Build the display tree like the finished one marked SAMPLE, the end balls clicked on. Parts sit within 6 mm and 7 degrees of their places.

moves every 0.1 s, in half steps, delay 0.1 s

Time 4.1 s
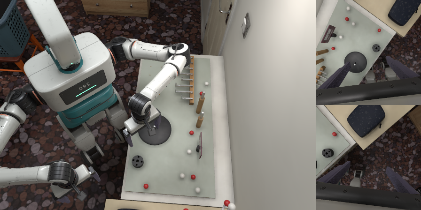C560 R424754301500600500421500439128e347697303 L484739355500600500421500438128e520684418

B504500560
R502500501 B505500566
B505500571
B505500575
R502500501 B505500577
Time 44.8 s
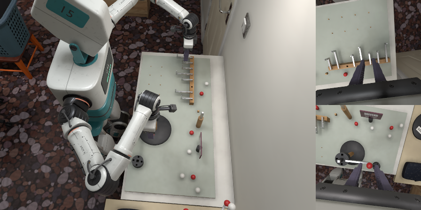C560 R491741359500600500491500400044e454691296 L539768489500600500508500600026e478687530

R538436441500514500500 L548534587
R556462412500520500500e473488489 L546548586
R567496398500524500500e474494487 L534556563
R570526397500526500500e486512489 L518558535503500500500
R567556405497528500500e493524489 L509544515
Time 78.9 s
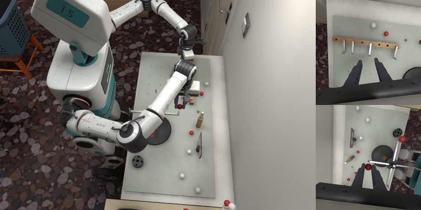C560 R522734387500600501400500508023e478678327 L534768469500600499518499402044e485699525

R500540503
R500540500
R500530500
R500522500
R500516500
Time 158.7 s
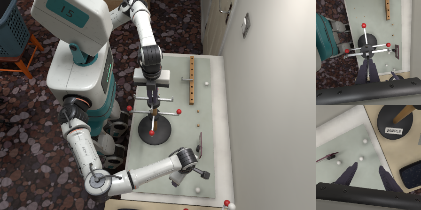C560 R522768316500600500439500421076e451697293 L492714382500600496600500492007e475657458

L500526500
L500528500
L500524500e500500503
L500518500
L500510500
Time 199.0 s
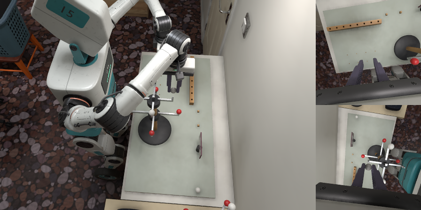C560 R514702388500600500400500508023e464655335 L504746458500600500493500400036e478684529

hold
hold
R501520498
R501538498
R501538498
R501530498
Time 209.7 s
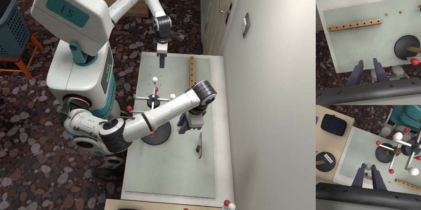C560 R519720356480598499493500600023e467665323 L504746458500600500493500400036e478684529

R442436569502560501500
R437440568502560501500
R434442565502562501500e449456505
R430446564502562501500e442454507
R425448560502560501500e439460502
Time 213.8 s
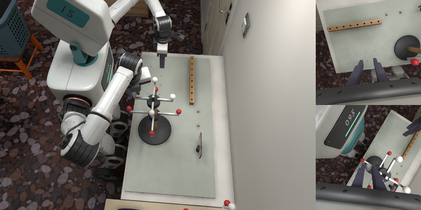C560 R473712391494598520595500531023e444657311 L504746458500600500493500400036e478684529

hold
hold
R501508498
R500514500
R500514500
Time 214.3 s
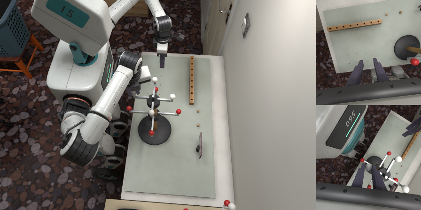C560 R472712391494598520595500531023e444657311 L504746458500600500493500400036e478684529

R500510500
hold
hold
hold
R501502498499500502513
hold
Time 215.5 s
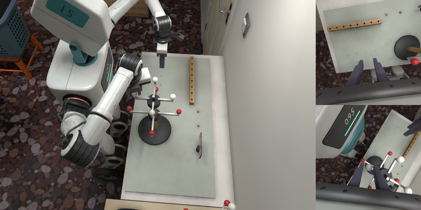C560 R472714391494598520595500531036e444657310 L504746458500600500493500400036e478684529

R501490498e492494504
R501476496
R504460485500502500500
R510448469498502499500
R520450444497504497500
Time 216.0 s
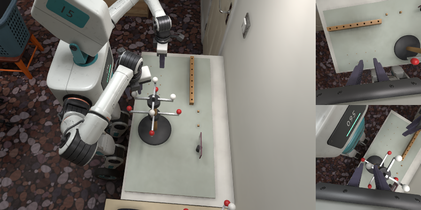C560 R473709389494598520595500530036e442656311 L504746458500600500493500400036e478684529

R534462414496508499500
R549482395496510499500
R561504393493510499500
R574520403493512499500e504524480
R584532416493512499500e513518490
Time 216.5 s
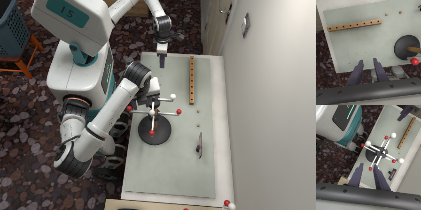C560 R483701366496598517597500523036e439663303 L504746458500600500493500400036e478684529

R592544428491512498500e527516501
R599556444491512498500e540512511
R603564465491514498500
R605570482490514497500
R603574496490512497500
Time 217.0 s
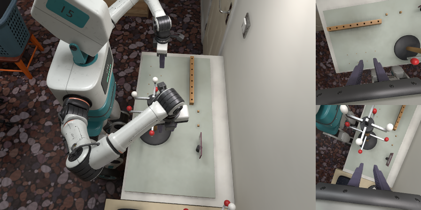C560 R508714348498599511599501511036e448667304 L504746458500600500493500400036e478684529

R599580508493512497500
R593584519494510498500
R587588526494510498500
R582594533494510498500
R575598535494510498500
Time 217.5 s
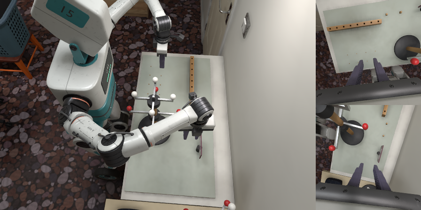C560 R534735350499600505600501501036e467672316 L504746458500600500493500400036e478684529

R565604534495508496500
R552610534495506496500
R537606527497506497500e538546539
R522592518e525538523
R510570510500502497500
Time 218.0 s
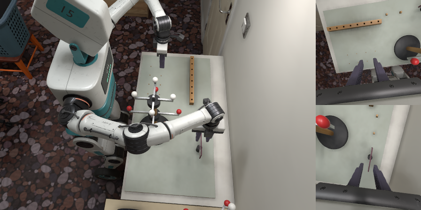C560 R550763358499600500600501493036e482685329 L504746458500600500493500400036e478684529

R503542503
R500520503
hold
hold
R500500500
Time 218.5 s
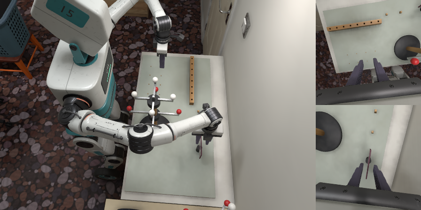C560 R551774359500600500600500492036e483690330 L504746458500600500493500400036e478684529

hold
R500512500500500500494
R500532500
R500546500
R500550500
R500540500
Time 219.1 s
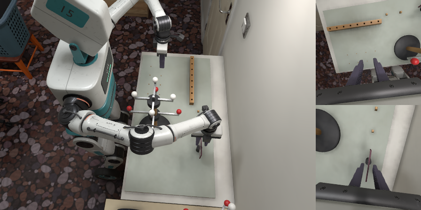C560 R551780359500600500600500492030e484693331 L504746458500600500493500400036e478684529

R500526500
R500514500
hold
hold
hold
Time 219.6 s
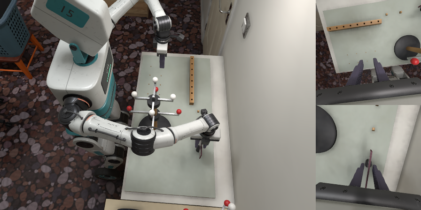C560 R551786359500600500600500492030e485696331 L504746458500600500493500400036e478684529

R500498500500500500470
hold
hold
hold
hold
hold
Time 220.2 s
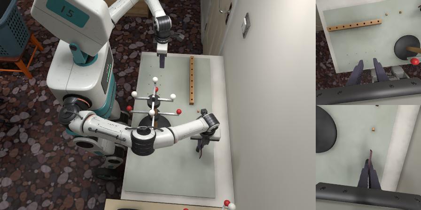C560 R551786359500600500600500492004e485696331 L504746458500600500493500400036e478684529

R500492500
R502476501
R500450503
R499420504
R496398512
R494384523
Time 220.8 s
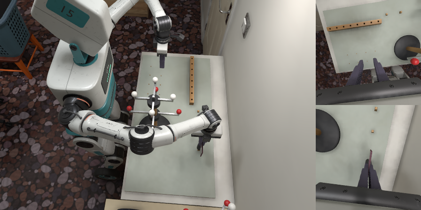C560 R551775360500600500600500492004e484691330 L504746458500600500493500400036e478684529

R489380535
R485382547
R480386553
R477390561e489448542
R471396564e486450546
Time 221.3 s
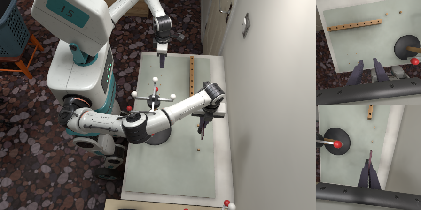C560 R548743370500600500600500492004e480676336 L504746458500600500493500400036e478684529

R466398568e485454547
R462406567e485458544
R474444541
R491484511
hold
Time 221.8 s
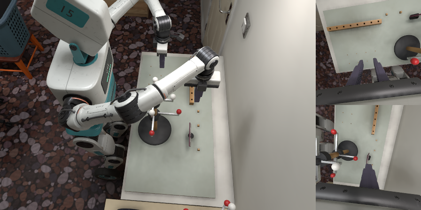C560 R539718387501600499600499492000e477664347 L504746459500600500493500400036e478684529

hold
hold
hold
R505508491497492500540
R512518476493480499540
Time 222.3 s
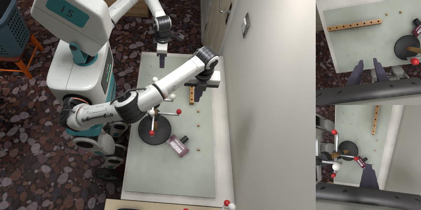C560 R539718386500600500600500492000e477664347 L504746458500600500493500400036e478684529

R524536455486466499540
R534552435481454498538
R538562425478446495500
R537566422477440494500
R535566425478438490500
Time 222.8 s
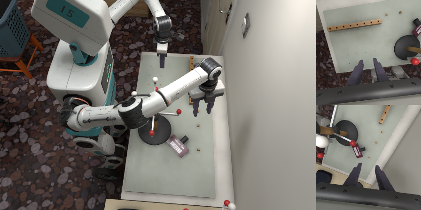C560 R546729373504599486596500527048e479669343 L504746458500600500493500400036e478684529

R531566430479436488500
R526564433480436484500
R522564438482436481500
R517564444485436480500
R511566452486434479500
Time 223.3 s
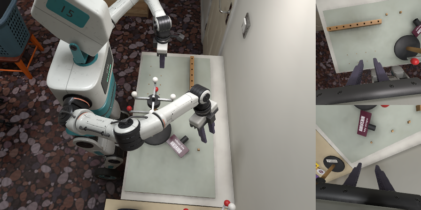C560 R554748353529593476563500578048e474674325 L504746458500600500493500400036e478684529

R501568460490434477500e445554399
R490566468495434475500e435578393
R478564480499434473500e420584399
R466562491501434473500e410588411
R452558505503434474500e406580429
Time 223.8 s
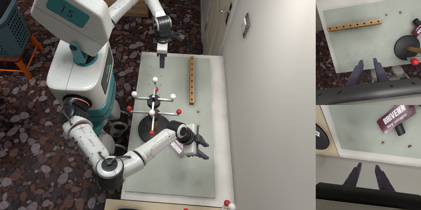C560 R553766343559581498504500600048e458690299 L504746458500600500493500400036e478684529

R438552519505436475500e406566447
R431546534508442478500e416552463
R429538546509448482500e436536477
R429536559510458485500e459528484
R428538570506470489500e477528494 Le500498500
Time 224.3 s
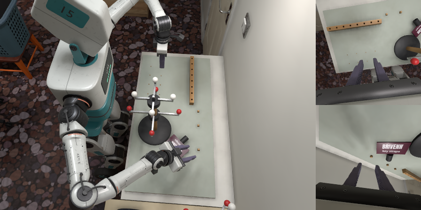C560 R536780350565566538449500586048e435707285 L504746458500600500493500400036e478684529

R448540571504482495500
R485538560
R507532542
R511520522
R507508508
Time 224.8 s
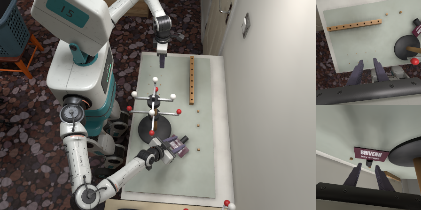C560 R526790366561561550437500577048e436716286 L504746458500600500493500400036e478684529

hold
hold
R502504501
R511514509
R521526519
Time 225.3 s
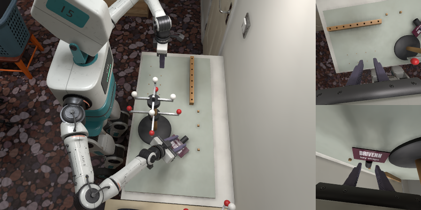C560 R528792368561561550437500577048e438717287 L504746458500600500493500400036e478684529

R525530523
R525526520
R517516514
R509510508
R505504504
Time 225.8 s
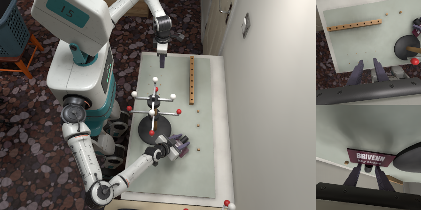C560 R533798373561561550437500577048e445723290 L504746458500600500493500400036e478684529

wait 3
R500500500500500500460
R500500500500500500460
R500500500500500500460
hold
R500500500500500500469
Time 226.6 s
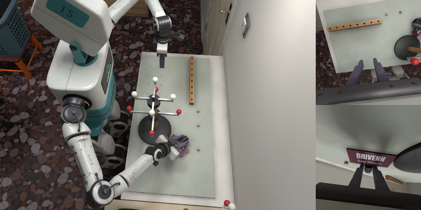C560 R534798373561561550437500577028e446724291 L504746458500600500493500400036e478684529

hold
R502494494
R507484485
R516466477
R527448470
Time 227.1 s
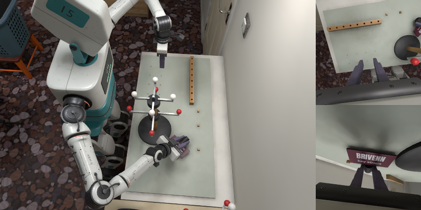C560 R535796371561561550437500577027e446722290 L504746458500600500493500400036e478684529

R536440468497506503500
R546440475494516508500
R547448484489528517500e536466516
R545456485485544529500e556466530
R541460484482556535500e573460546
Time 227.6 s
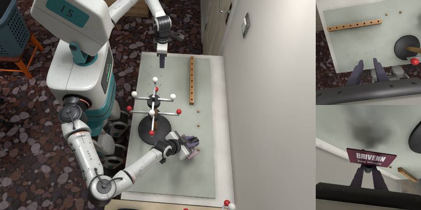C560 R546781364562570536450499587027e450709291 L504746458500600500493500400036e478684529

R533464485485560537500e580458560
R524468486490560538500e579456571
R514474489494560539500
R503482490499560540500
R495488491503560541500
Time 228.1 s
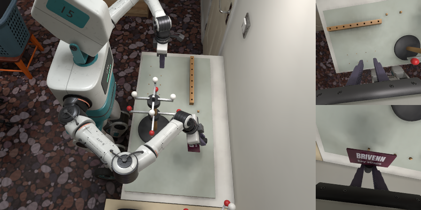C560 R553772361541591499505499600027e471698308 L504746458500600500493500400036e478684529

R483496492509560540500
R472506493514558537500
R465514492518558535500
R463518495522558533500
R461520497525558530500
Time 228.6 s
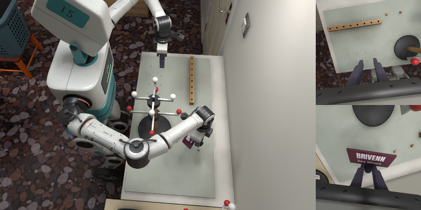C560 R546773359502600499559499581027e480698321 L504746458500600500493500400036e478684529

R460522499529558528500
R462524500532558524500
R463524501535558520500
R464524499537558517500
R464526499538558513500
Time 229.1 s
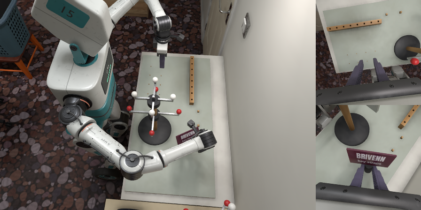C560 R536780359488594533593500536027e475707312 L504746458500600500493500400036e478684529

R464528499541558507500
R466530498540558501500e404530425
R468530495537556499500
R471530495534550496500
R478532495528538494500
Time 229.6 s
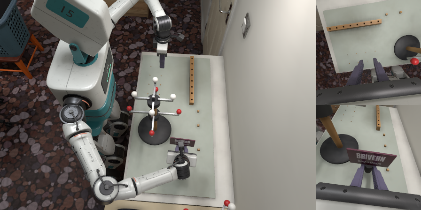C560 R526788358512575565598500482027e452716293 L504746458500600500493500400036e478684529

R485534496517522495500
R493530497507510498500
R498522499
R500514500500500500500
hold
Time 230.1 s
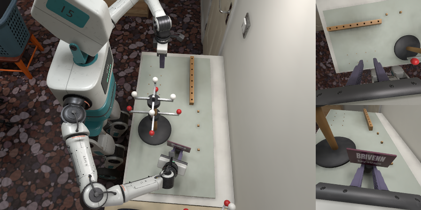C560 R524796357525567570594500467027e441721288 L504746458500600500493500400036e478684529

hold
hold
R500504500
R500508500
R500510500502500501500
R500510500
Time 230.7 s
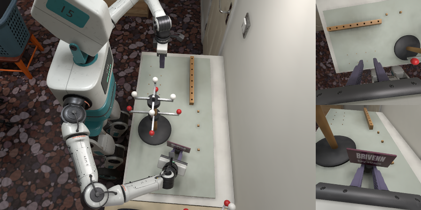C560 R523797357525567570594500467027e442721289 L504746458500600500493500400036e478684529

R500508500
R500508500
hold
hold
R500502500500500500518
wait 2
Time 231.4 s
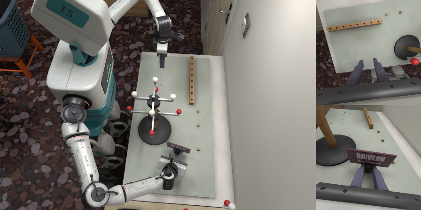C560 R524799357525566571594501467027e442722289 L504746458500600500493500400036e478684529

hold
hold
hold
R500498497
R496488489
R492474475
